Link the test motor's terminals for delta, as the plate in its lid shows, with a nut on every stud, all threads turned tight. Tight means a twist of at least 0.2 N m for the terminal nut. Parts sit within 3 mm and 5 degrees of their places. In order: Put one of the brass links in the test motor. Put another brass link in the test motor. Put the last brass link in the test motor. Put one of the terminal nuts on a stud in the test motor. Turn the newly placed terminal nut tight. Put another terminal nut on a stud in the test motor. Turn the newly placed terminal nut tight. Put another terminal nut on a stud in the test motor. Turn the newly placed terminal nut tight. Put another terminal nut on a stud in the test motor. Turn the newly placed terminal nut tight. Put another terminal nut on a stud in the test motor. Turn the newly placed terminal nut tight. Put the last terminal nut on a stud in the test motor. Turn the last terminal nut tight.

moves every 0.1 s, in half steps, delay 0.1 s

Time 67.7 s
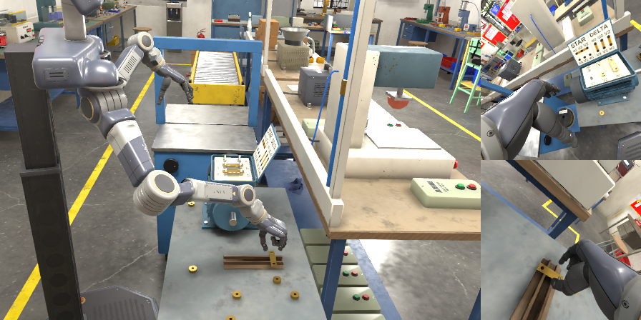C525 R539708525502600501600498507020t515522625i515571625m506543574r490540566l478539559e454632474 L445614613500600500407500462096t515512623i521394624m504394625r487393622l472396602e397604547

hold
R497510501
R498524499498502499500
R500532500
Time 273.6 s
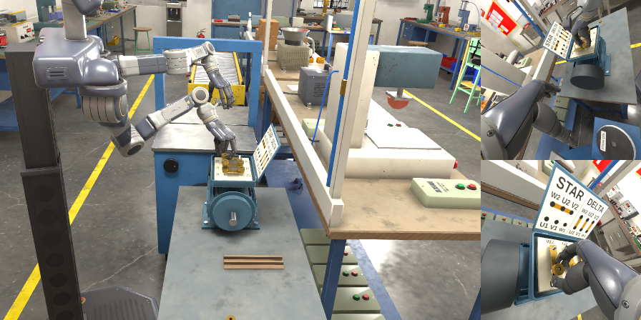C525 R493661603499600500593501463028t515526624i524569626m507569625r490542556l478542551e409640574 L481636685500600500433500574096t515512623i521394624m504394625r487393622l472396602e443583636

R499498497501382498500t500499500i500501500r500499502l500499501
R500500496501382498500t500499500r500497503l501497503
R500500496500382500500r500498506l500499504e542512487
R500498496502380501500t500499500r500499504l500499503
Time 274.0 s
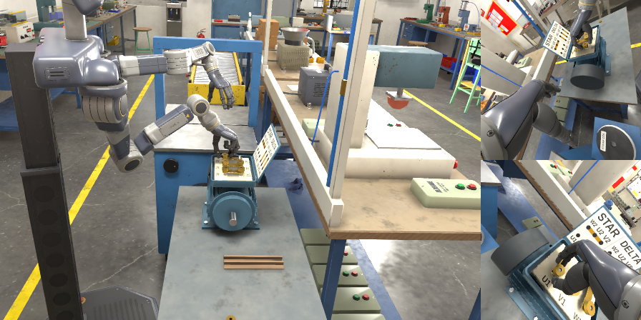C525 R493661603499600499587501549029t515525624i524570626m507569625r490540559l478540553e410649564 L481636685500600500433500574096t515512623i521394624m504394625r487393622l472396602e443583636

R499498497502380501500t500504500i500495500m500496500r500500507l500499506
R499500497502382501500m500495500r500500505l501499505e587472516
R499500497501390503500t500504500i500494500m500495500
R499498497502430501500t500504500i500494500m500495500
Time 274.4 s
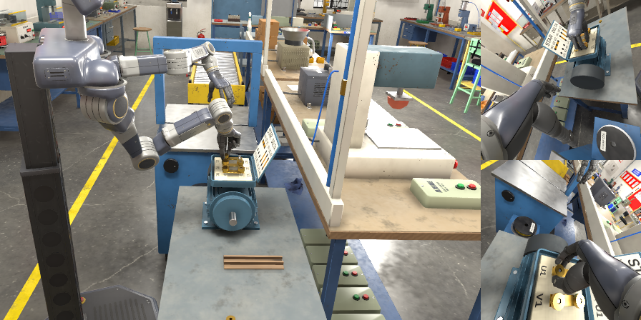C525 R493661603500600499517501598023t515528624i524565626m507566625r490540566l479539559e424647565 L481636685500600500433500574096t515512623i521394624m504394625r487393622l472396602e443583636

R500496496502474501500t499500500i500497500m500497500
R497498496t500509497i499496498m499496498r500500499l500500499
Rt501516495i498493497m499493496r500500497l500500497
R497498496500508500500t502517495i498492497l501500497
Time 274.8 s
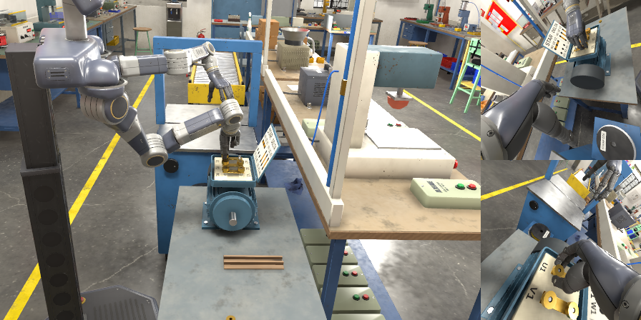C525 R494661603500600500496500600019t515529624i524563625m506563625r490540565l479539558e432644566 L481636685500600500433500574096t515512623i521394624m504394625r487393622l472396602e443583636

R498498499500548500500t502517495i499491497m500492497r500500497
R498498499499592502500r500500497l501501497e429524495
R497498498500612500500m500493498
R497498498498614499500t503519495m500492497r500500497
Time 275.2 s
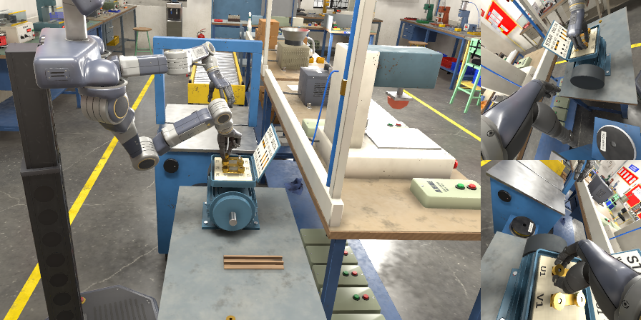C525 R493661603499600500541501591019t514529624i524563625m506563625r490540562l479540555e424647565 L481636685500600500433500574096t515512623i521394624m504394625r487393622l472396602e443583636

R497498498498600499500t504521494i498490497m499490496r500500497l500500498e441504499
R499498497501584498500t505522492i497488496m499488494l500500498
R499498497500578500500t505522492r500501497l500500498
R499498497498578499500t505519494i498490497m500489496l500501498
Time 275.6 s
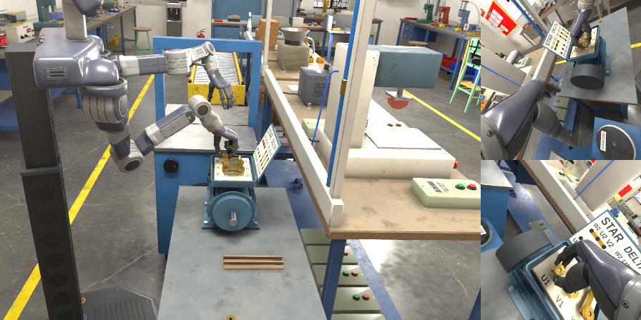C525 R493661603499600500591501542018t514530624i524563625m506564625r490540559l479540553e410650564 L481636685500600500433500574096t515512623i521394624m504394625r487393622l472396602e443583636

R499498497498578499500t504515496i498491498m500492497
R497498496500572500500t504516495m500491497r500501499l500501499
R498498495500546500500t503518494i498491497m499488495l500501499
Rt504520493i498490496m499486494r499502499
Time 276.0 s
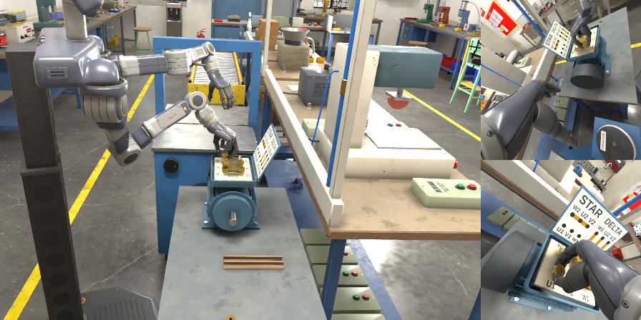C525 R493661604500600501599500488017t514531624i524561625m507565626r490541557l478541551e407645569 L481637686500600500433500574096t515512623i521394624m504394625r487393622l472396602e443583636

R498498492t505521493m499485494
hold
R498498492500504500500
R498498492500524500500
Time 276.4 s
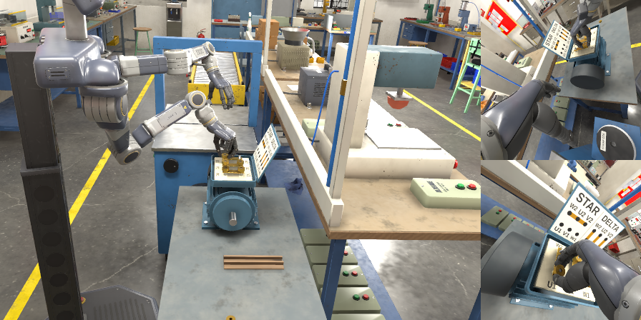C525 R493661604500600501599500487017t515531624i523561625m507565626r490543556l478542550e407645569 L481636685500600500433500574096t515512623i521394624m504394625r487393622l472396602e443583636

R498498492499544502500e505474528
R498498492499550502500
R498498492499546502500
R496498491500528500500
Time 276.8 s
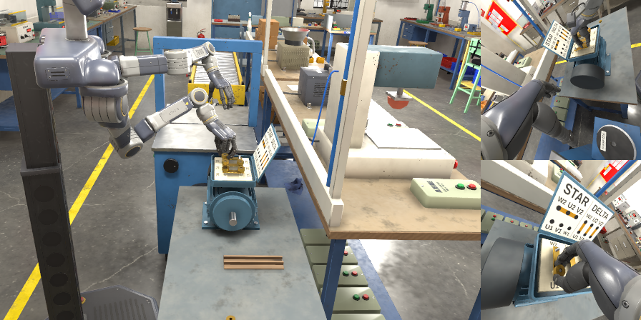C525 R494661604500600500591500459017t514531624i524561625m507566626r490543556l478542550e408641573 L481637685500600500433500574096t515512623i521394624m504394625r487393622l472396602e443583636

hold
Rt508521492i499492497m498484492
hold
R496498491501506503500
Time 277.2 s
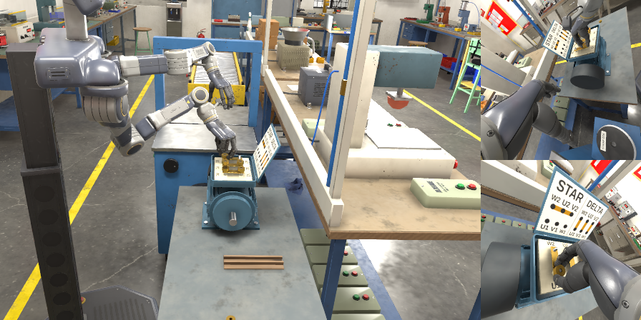C525 R494661604501600501588500452017t513531624i524560625m507566626r490543556l478542550e408639575 L481636685500600500433500574096t515512623i521394624m504394625r487393622l472396602e443583635

R495498493501528503500
R497498494499546502500
R498498495499534502500i497490497m500486495
hold
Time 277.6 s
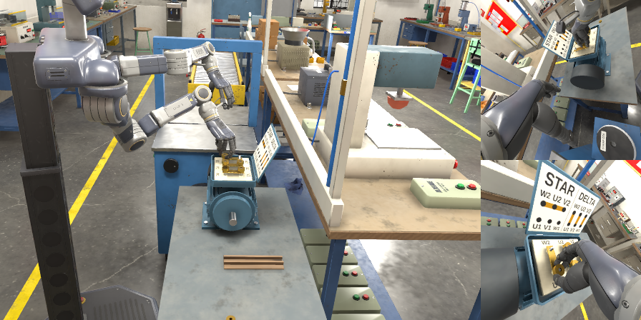C525 R494661604500600500576500435016t513532623i525561625m505564625r490543556l478542550e411636577 L481636685500600500433500574096t515512623i521394624m504394625r487393622l472396602e443583635

hold
Rt510521493m500486494
Rt508516495i497492497m500489495
Rt503505499i499497499m500496499
Rt500499500i500501500m500501500
Rt500498500i500502500m500502500
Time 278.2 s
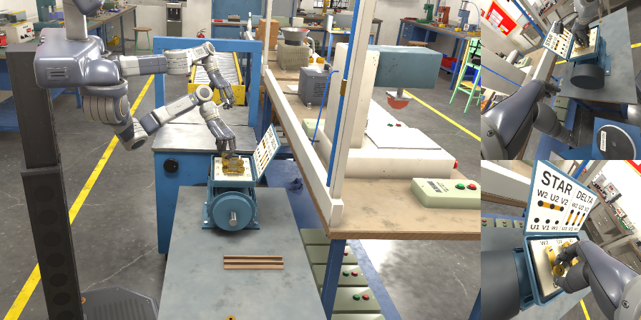C525 R494661604500600500575500434018t512530624i526561625m505565625r490543556l478542550e411635578 L481636685500600500433500574096t515512623i521394624m504394625r487393622l472396602e443583636

Rt500497500i500503500m500503500
Rt500497500i500503500m500504500
Rt501492500i500510500m500507500r500500503l500499503
Rt502493500i498511500r500499504
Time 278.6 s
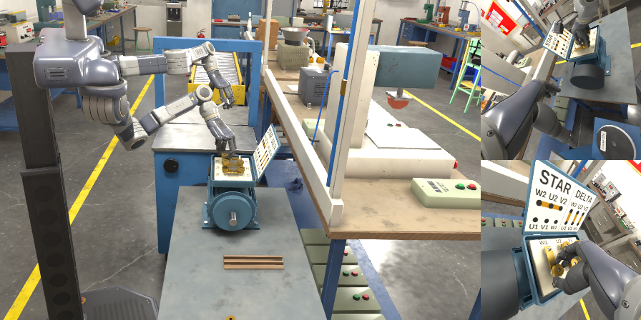C525 R493661603500600500575500433025t512527624i526566625m505569625r490543556l478542550e411635578 L481636685500600500433500574096t515512623i521394624m504394625r487393622l472396602e443583636

R499500497500502500500i498506500m501503500r500498507l501498506
Rr500499504l500499503
Rr500501504
Rr500500502l500500502
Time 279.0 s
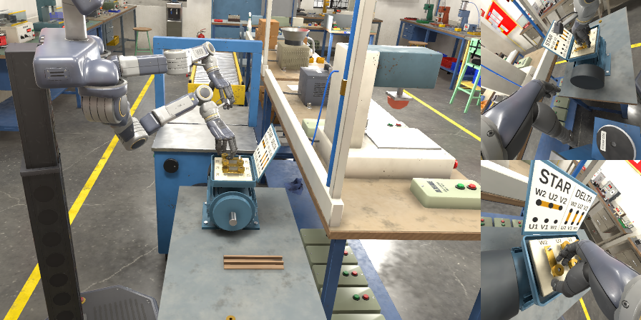C525 R493661603500600500574500433038t514521624i524574625m506573625r490541562l478540556e412635578 L481636685500600500433500574096t515512623i521394624m504394625r487393622l472396602e443583636

R497494496t501500501r500500502
R497474496
R499454490r500499501l501500502
R503442463500506500500r500499501e505482512
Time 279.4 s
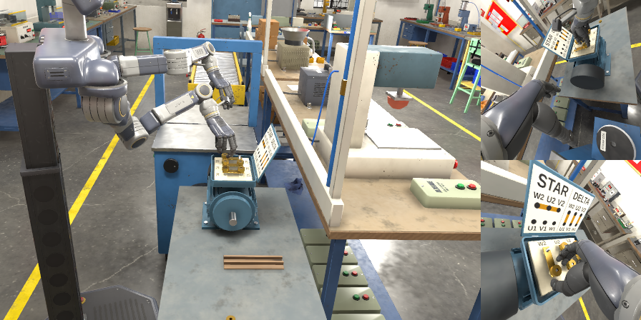C525 R493657603500600500574500433038t515521625i524574625m506573625r490541565l478540558e412635579 L481636685500600500433500574096t515512623i521394624m504394625r487393622l472396602e443583636

R506440432500510500500e505488507
R508456408502510501500r500500501e508504498
R509478393500510500500e510518487
R508500390500512500500
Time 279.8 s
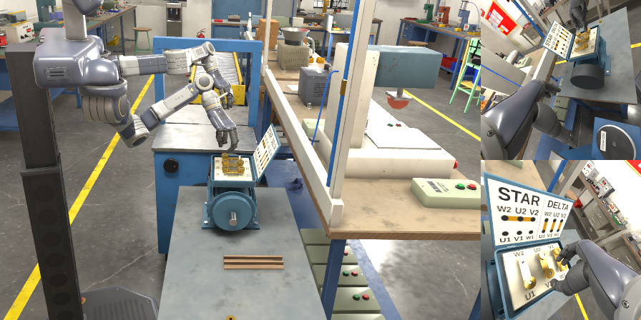C525 R495647588500600501569501428038t515521625i524574625m506573625r490540566l479540559e412633580 L481637685500600500433500574096t515512623i521394624m504394625r487393622l472396602e443583636

R509516393500512500500
R509528393498512499500
R508536395498512499500
R506544398500510500500e505534466
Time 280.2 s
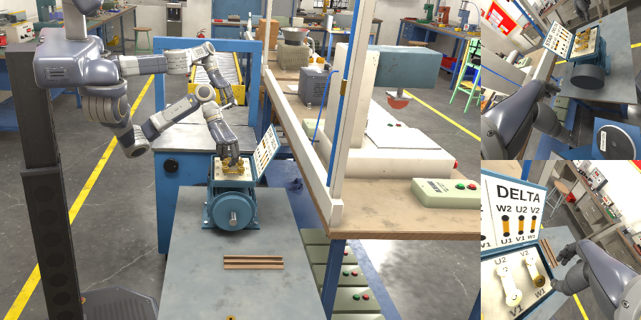C525 R497651565500600501563501422037t515521625i524574625m506573625r490540566l479540559e414640574 L481636685500600500433500574096t515512623i521394624m504394625r487393622l472396602e443583636

R508548399500510500500e504530468
R507548401500512500500
R506550403500512500500
R508552404498512499500
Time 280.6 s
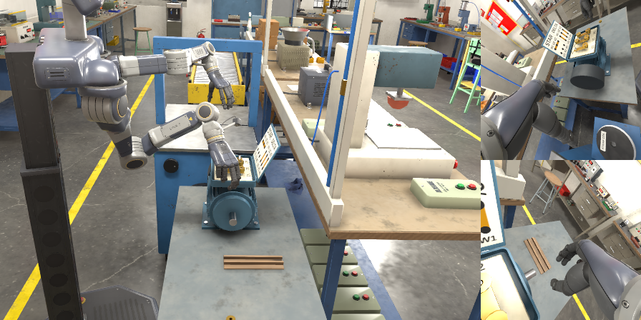C525 R498662543500600501556501417037t515521625i524574625m506573625r490540566l479540559e415648566 L481636685500600500433500574096t515512623i521394624m504394625r487393622l472396602e443583636

R508552404498512499500
R508554404500512500500
R508554404500512500500
R507554405500512500500e513514473
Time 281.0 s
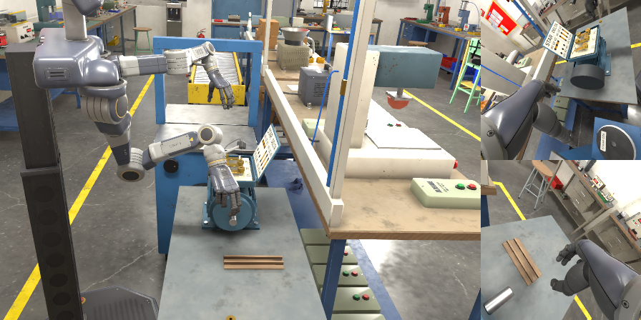C525 R500674522500600501548501412037t515521625i524574625m506573625r490540566l479540559e416654556 L481636685500600500433500574096t515512623i521394624m504394625r487393622l472396602e443583636

R507552405500512500500e515510477
R508552404498512499500e520508477
R508554404498512499500
R507554405500512500500
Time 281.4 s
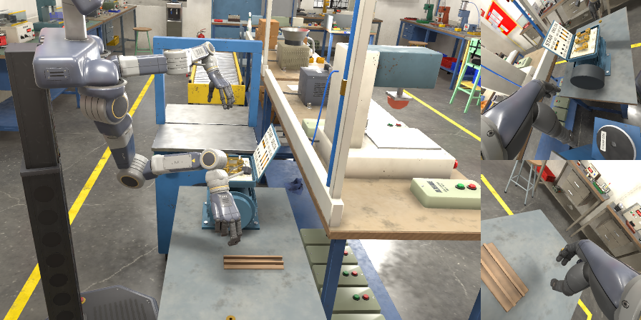C525 R502686501499600501540501408037t515521625i524574625m506573625r490540566l479540559e419657550 L481636685500600500433500574096t515512623i521394624m504394625r487393622l472396602e443583636

R507552405501514498500
R508552404499514497500
R507550405498512499500
R508548408498510499500
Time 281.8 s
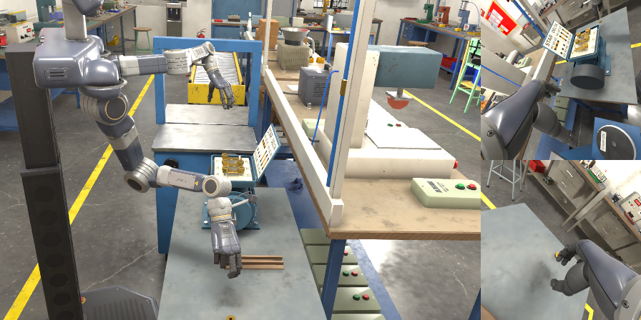C525 R504698480500600501531501405037t515521625i524574625m506573625r490540566l479540559e427658546 L481636685500600500433500574096t515512623i521394624m504394625r487393622l472396602e443583636

R508546415498510499500
R506538428498510499500
R506530444498508499500
R505520459498506499500
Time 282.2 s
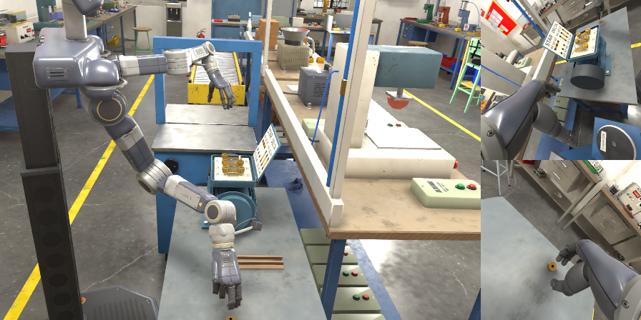C525 R505707463500600501523501403037t515521625i524574625m506573625r490540566l479540559e438656540 L481636685500600500433500574096t515512623i521394624m504394625r487393622l472396602e443583636

R502514471
R501508487
hold
R498498499
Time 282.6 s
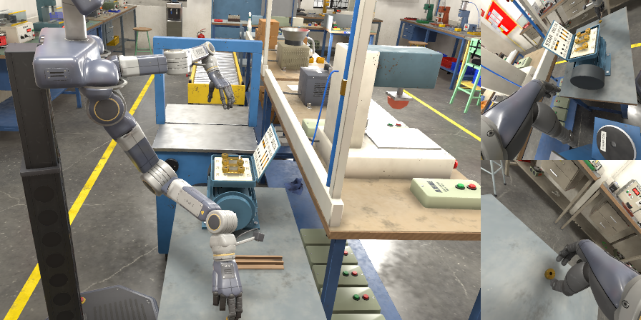C525 R506711457500600501521501402037t515521625i524574625m506573625r490540566l479540559e443655537 L481636685500600500433500574096t515512623i521394624m504394625r487393622l472396602e443583636

hold
R497500501
R497512501
R497524501
R497530501
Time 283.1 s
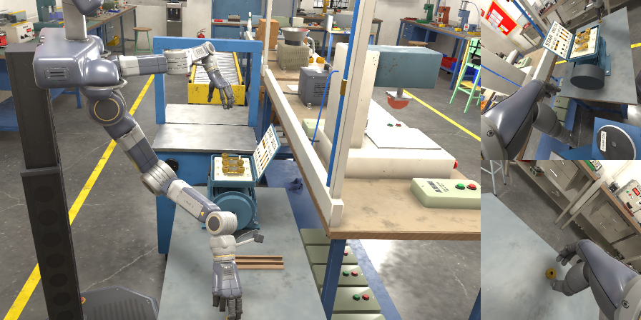C525 R506713457500600500521501402037t515521625i524574625m506573625r490540566l479540559e442655537 L481636685500600500433500574096t515512623i521394624m504394625r487393622l472396602e443583636

R497530501t500502500i500497500m500498500e505498498
R498526499t500506499i499498500m500498499r500500499
R500518500t500504500i500497500m500497500r500499500
R497512501t500505500i500495500m500495500r500499500
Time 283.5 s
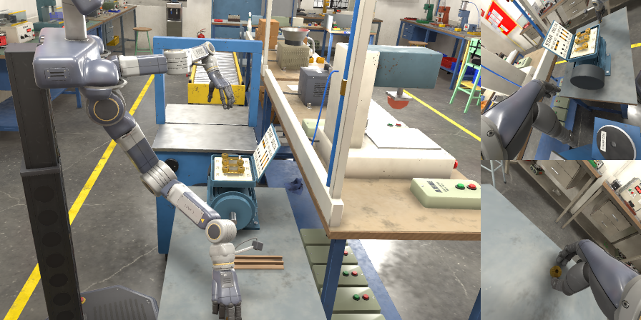C525 R506719457500600501521501402032t515524624i524572625m506571625r490540566l479540559e443655536 L481636685500600500433500574096t515512623i521394624m504394625r487393622l472396602e443583636

R497506501t500504500r500500501
Rt500505500i500495500m500495500r500501500
R498500499t500505500i500495500m500495500
Rt500504500i500495500m500495500
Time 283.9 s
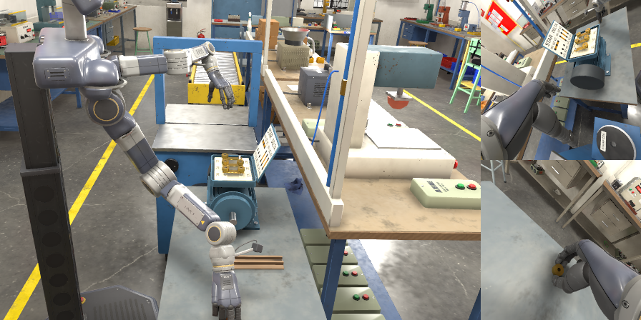C525 R506720458500600500521500402022t515529625i524566625m506566625r490540566l479540559e442655536 L481636685500600500433500574096t515512623i521394624m504394625r487393622l472396602e443583636

Rt500501500i500499500m500499500
Rt500507498i499498499m500498499r500500499
Rt501512496i499496498m500496497r500500497l500500497
Rt501514495i499494498m500494497
Rt501512496r500500497
Rt501512497i499493499m499493498r500500497l501501498
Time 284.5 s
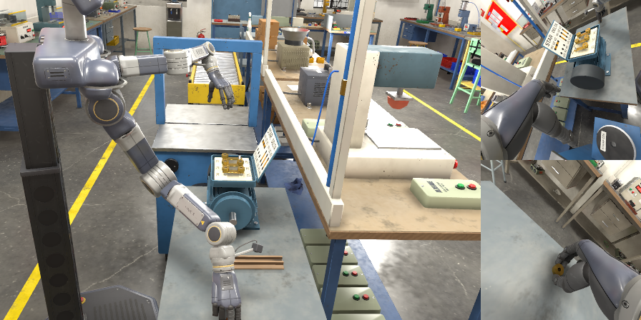C525 R506720458500600500521501402019t515531624i524565625m507565625r490540564l479540557e442655536 L481636685500600500433499574096t515512623i521394624m504394625r487393622l472396602e443583636

Rl501501498
R497498501i499493498r500500497l501501498
Rm500494498l500500498
Ri499494498r500501497l500500498
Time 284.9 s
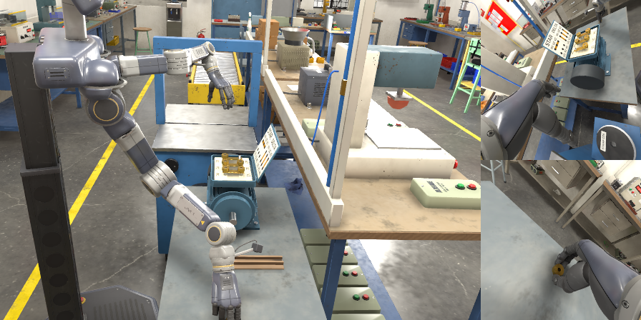C525 R506720458500600500521500402019t515530624i524564626m506564625r490540561l479541555e442655536 L481636685500600500433500574096t515512623i521394624m504394625r487393622l472396602e443583636

hold
Rt501513496r500501498l500501498
hold
R499494502r500501498
R499488502
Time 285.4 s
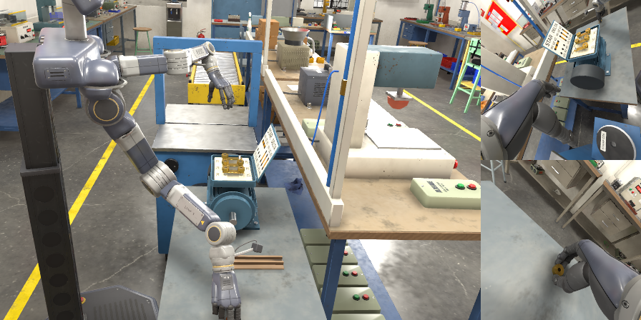C525 R506720458500600500521500402019t515530624i524564625m506564625r490541557l478541552e442655536 L481636685500600500433500574096t515512623i521394624m504394625r487393622l472396602e443583636

R497480501
R498470499
R498464499
R499460502
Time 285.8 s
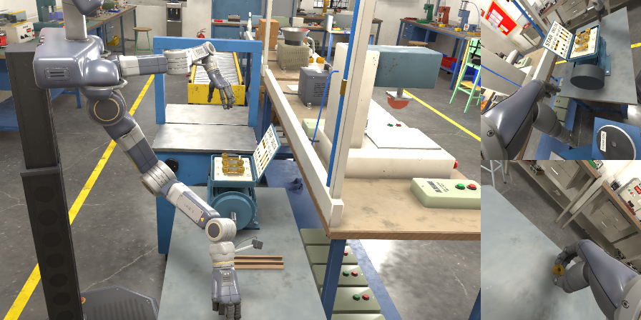C525 R506716458500600500521501402019t515530624i524564625m506564625r490542556l478542551e442655537 L481636685500600500433499574096t515512623i521394624m504394625r487393622l472396602e443583636

R497468501
R498484499
R498494499
hold
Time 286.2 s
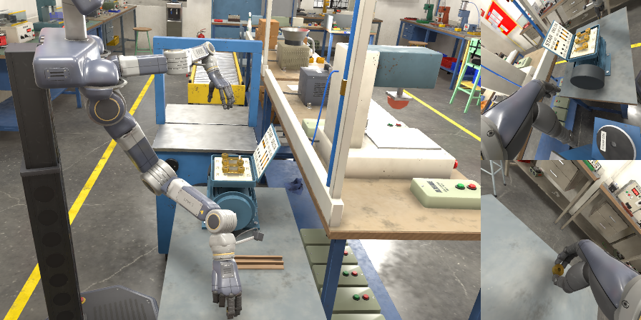C525 R506710458500600500521500402019t515530624i524564625m506564625r490542556l478542551e443655538 L481636685500600500433500574096t515512623i521394624m504394625r487393622l472396602e443583636

hold
R497482526500486500500
R498466554500468500500
R497454576500456500500
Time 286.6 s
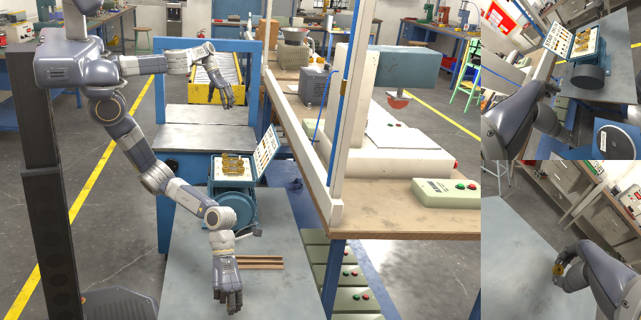C525 R506708462500600500529501404019t515530624i524564625m506564625r490542556l478542551e440656538 L481636685500600500433499574096t515512623i521394624m504394625r487393622l472396602e443583636

R497448588501450498500
R499446593503446499500e425522490
R496448594502446501500e436518480
R496450594502446501500
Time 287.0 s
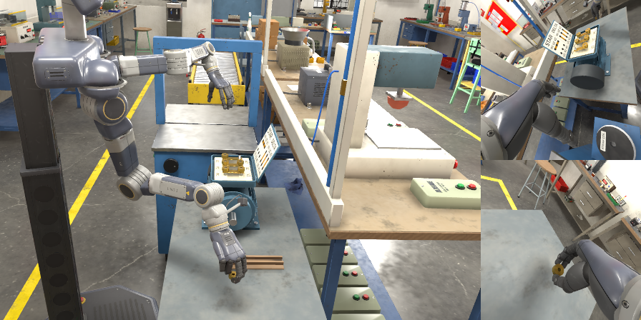C525 R506697481500600500562500422019t515530624i524564625m506564625r490542556l478542551e423661538 L481636685500600500433500574096t515512623i521394624m504394625r487393622l472396602e443583636

R498448595502446501500
R498448595502446501500
R496448594502446501500
R496448594500446500500
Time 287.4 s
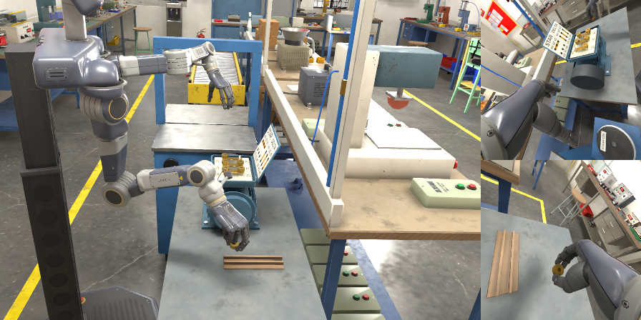C525 R506686501499600500588501453019t515530624i524564625m506564625r490542556l478542551e413664531 L481636685500600500433500574096t515512623i521394624m504394625r487393622l472396602e443583636

R497446592500446500500
R499444593502446501500
R499444591502446501500
R498444590502446501500t500512497r499501499
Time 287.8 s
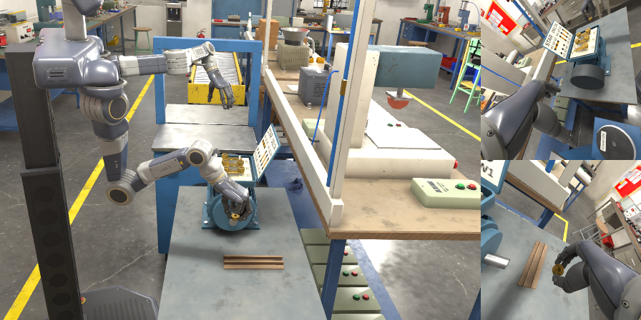C525 R506674522499600500600501492019t515530624i524564625m506564625r490542556l478542551e415663534 L481636685500600500433500574096t515512623i521394624m504394625r487393622l472396602e443583636

R498446590502446501500e542478553
R499448591503448499500e543474554
R499450593501448498500e543474549
R499452593500448500500
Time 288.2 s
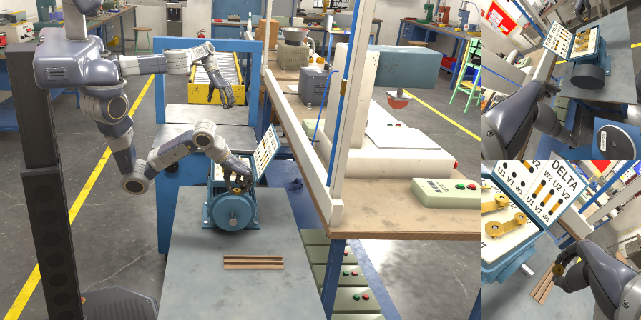C525 R506662542499600500595501532019t515530624i524564625m506564625r490543556l478542551e423659544 L481636685500600500433500574096t515512623i521394624m504394625r487393622l472396602e443583636

R499456596500448500500
R500464598502448501500
R501472601502448501500
R500478603500448500500
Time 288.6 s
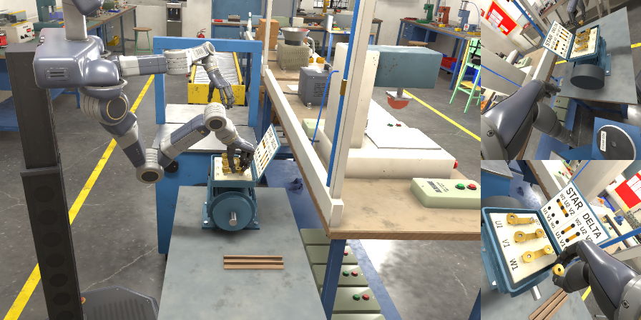C525 R506654564499600500575501566019t515530624i524564625m506564625r490543556l478542551e432653553 L481636685500600500433500574096t515512623i521394624m504394625r487393622l472396602e443583636

R500482603500448500500e526466535
R500488603503448499500e524464534
R501494601503448499500e525466530
R499502589502456501500
